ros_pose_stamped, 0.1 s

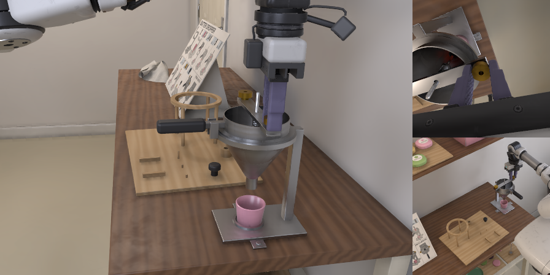R 764 -320 235, 1 -1 -100, -14 -99 1, 23. Camera 554 -842 429, 19 90 -38, 98 -20 2
pose: {position: {x: 0.7638, y: -0.3204, z: 0.2349}, orientation: {x: 0.997, y: -0.072, z: 0.003, w: 0.003}}
gripper: {position: 0.0232}

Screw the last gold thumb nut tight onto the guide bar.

pose: {position: {x: 0.7638, y: -0.3204, z: 0.2349}, orientation: {x: 0.952, y: -0.307, z: 0.005, w: 0.001}}
gripper: {position: 0.0000}
